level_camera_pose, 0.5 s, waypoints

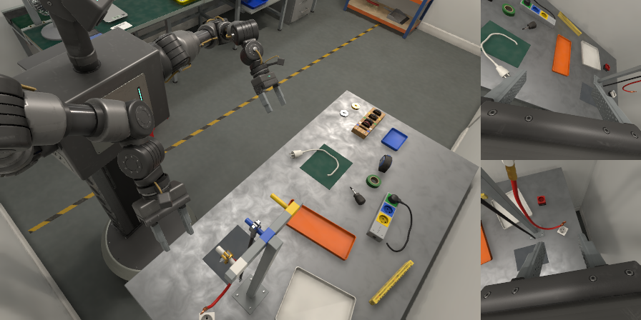R -95 665 258, 34 79 -51, -73 -12 -67, 56. L 192 747 808, 49 59 -64, -55 -36 -75, 110. Base. Camera 1087, 6 80 59, 100 -8 0
R476666315534579449427488433056 L548687452549559436445464425110 B500500500

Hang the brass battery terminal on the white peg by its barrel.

R470668317521584450425481436056
